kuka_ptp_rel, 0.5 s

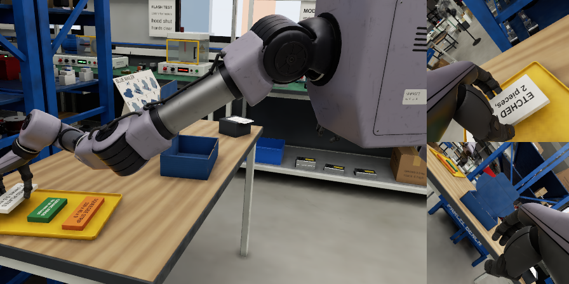R joints 15 23 107 78 -76 -61, 539 -202 142, 36 38 -85, 21 86 47, 34, tips 15 22 125, 23 71 126, 5 71 125, -13 71 122, -33 72 109. L joints 14 52 57 20 -60 59, 408 795 52, 0 0 -100, -28 -96 0, 53, tips 16 -11 124, 23 -79 125, 5 -79 125, -14 -79 122, -34 -73 109. Torso joints 444. Base. Camera -564 481 498, 93 -22 -30, -22 -97 4

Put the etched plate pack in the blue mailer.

R: GRIP(34.2)
L: PTP_REL {A1 -14.80, A2 3.97, A3 32.48, A4 0.73, A5 -16.59, A6 16.91}
L: GRIP(38.0)
